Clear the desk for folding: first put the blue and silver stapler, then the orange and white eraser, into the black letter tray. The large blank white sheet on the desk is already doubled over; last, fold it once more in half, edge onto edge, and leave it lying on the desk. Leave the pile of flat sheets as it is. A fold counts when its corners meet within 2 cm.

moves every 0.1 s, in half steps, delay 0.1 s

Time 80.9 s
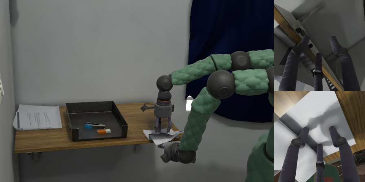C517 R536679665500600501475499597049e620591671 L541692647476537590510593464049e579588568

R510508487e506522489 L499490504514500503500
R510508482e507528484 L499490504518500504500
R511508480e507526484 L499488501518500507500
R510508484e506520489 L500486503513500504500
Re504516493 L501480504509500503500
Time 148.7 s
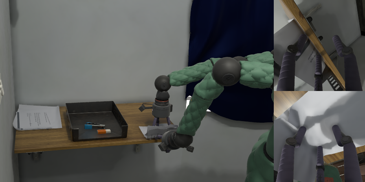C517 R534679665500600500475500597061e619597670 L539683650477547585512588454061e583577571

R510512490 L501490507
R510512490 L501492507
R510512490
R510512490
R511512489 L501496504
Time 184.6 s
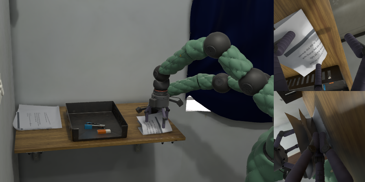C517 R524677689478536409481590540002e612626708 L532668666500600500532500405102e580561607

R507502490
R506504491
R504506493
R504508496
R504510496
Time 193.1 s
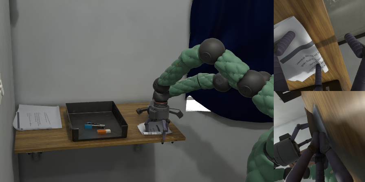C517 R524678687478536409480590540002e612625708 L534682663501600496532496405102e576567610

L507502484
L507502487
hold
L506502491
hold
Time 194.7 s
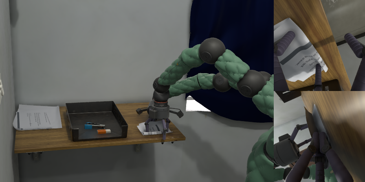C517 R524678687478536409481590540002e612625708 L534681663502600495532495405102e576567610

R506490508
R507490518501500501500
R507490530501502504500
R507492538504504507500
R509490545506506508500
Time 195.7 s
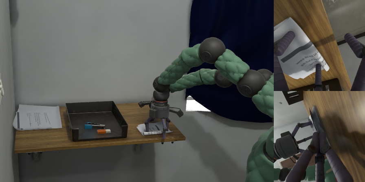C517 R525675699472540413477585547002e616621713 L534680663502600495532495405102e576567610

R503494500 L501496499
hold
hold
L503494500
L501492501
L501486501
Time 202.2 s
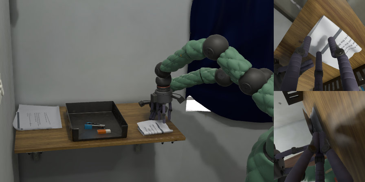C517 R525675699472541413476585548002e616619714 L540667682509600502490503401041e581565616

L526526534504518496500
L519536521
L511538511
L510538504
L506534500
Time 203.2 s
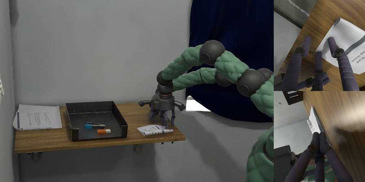C517 R525675699472541413476585548002e616619714 L545678688512599503480506402041e579572623

hold
L503510497
hold
hold
hold
L503512497
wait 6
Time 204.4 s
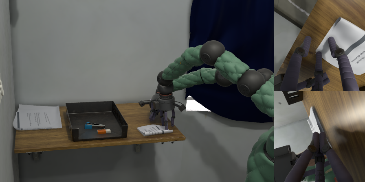C517 R526675699472541413476585548002e616620714 L545679688511599503480505402041e579572623

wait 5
L503514497
hold
hold
L503512497
L503506497
L503498497
L503490497
L503484497
L501474499
L501468499
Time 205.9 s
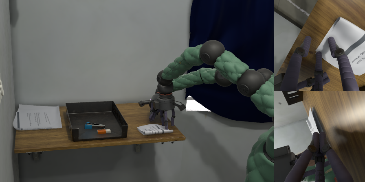C517 R525675699472541413476585547002e616620714 L545678688512599503480505402041e579572623

L501462499
L501458499
L501456499
L501456499
L503460497
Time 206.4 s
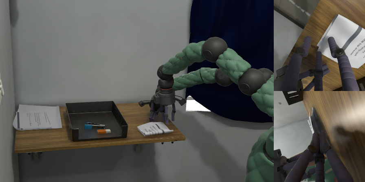C517 R525675699472541413476585548002e616619714 L545670688512599503480506402041e581568621

L501466499
L501476499
hold
hold
hold
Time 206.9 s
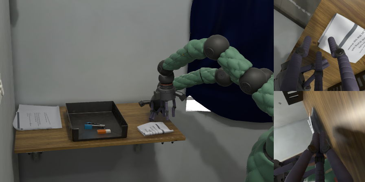C517 R525675699472541413476585548002e616619714 L545666688512599503480506402041e582566620

hold
R513478510506500497500
R526458522511500497540
R539438538518500496540
R551430550524500493540
R560430562527500490540
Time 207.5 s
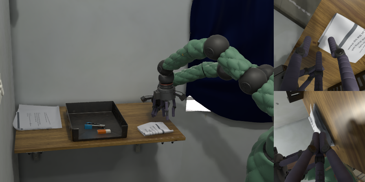C517 R529669703472546416478582553003e618612716 L545666688512599503480506402041e582566620

R566436567530500490540
R561448560525498491540
R550460549521498493540
R533474529513498496540
R519486515506500497529
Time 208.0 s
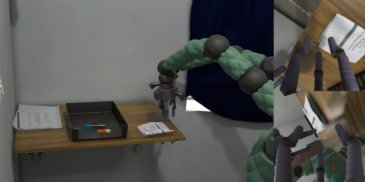C517 R540659715476562425482573566081e627593720 L545666688512599503480506402041e582566620

hold
R504496499501500499500
hold
hold
L504478493500500500530
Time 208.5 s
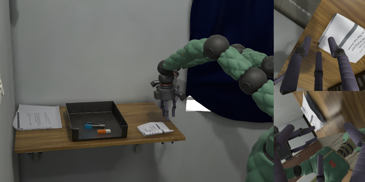C517 R541658717476563426483572567102e629591720 L545666688512599503480506402041e582566620

L510458487500500500540
L521436473501500501540
L531424460501500501540
L540422447500500500540
L545428440501500499540
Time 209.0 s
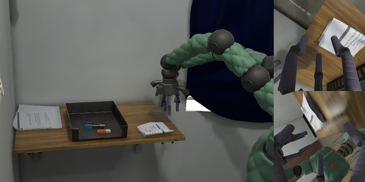C517 R541658717476563426483572567102e629591720 L548656684511599504480506402062e585560616

L540444444500500497530
L532458456
L521474473
hold
L507492493
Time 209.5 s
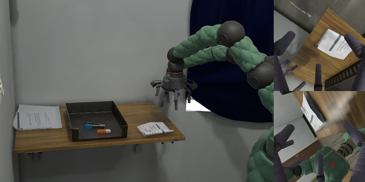C517 R541658716476563426483572567102e628591720 L554647675512599504480506402102e591550606

R501496499
L503496497
hold
hold
hold
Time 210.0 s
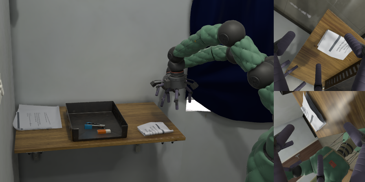C517 R541658717476563426483572567102e628591720 L555647675512599504480506402102e592550605

hold
hold
hold
hold
hold
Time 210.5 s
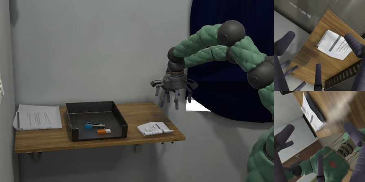C517 R541658717476563426483572567102e628591720 L555647675512599504480506402102e591550606

done
